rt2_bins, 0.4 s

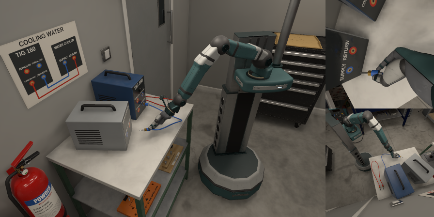R 302 -691 923, 66 -72 -22, -50 -21 -84, 4, tips 15 33 123, 16 60 125, 6 45 63. Base. Camera 1210 -652 1725, -81 4 -59, 6 100 -3

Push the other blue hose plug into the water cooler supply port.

0 151 109 131 152 97 96 255 128 128 128 128 128 128 128 128 128 128 128 128
